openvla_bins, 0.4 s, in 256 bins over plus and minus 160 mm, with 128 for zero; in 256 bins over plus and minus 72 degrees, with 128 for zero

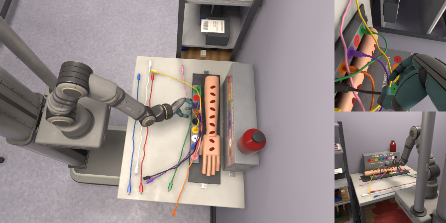R 107 -1 1012, 79 41 46, 43 -90 7, 6, tips 15 26 91, 15 53 92, 5 36 62. Base. Camera 1901, -1 -35 -94

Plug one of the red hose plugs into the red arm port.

98 65 158 170 109 161 19 128 128 128 128 128 128 128 128 128 128 128 128
